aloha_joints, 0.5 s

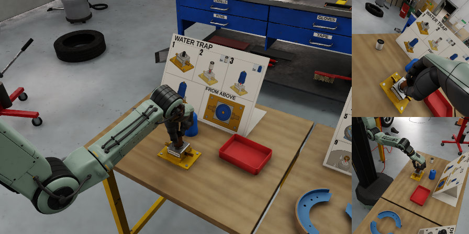R joints 5 12 93 20 -73 -33, 636 32 98, 0 0 -100, 89 46 0, 22, tips 20 34 148, 31 75 150, 8 76 149, -13 48 76. Torso joints 805. Camera 76 -555 824, 54 57 -62, 68 -73 -7
[0.089, 0.202, 1.624, 0.340, -1.277, -0.572, 0.19, 0.020, 0.034, 0.148, 0.031, 0.075, 0.150, 0.008, 0.076, 0.149, -0.013, 0.048, 0.076, 0.805]

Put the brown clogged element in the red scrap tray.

[0.129, 0.264, 1.651, 0.331, -1.357, -0.532, 0.06, 0.021, 0.049, 0.144, 0.030, 0.068, 0.148, 0.007, 0.069, 0.147, -0.013, 0.049, 0.071, 0.805]
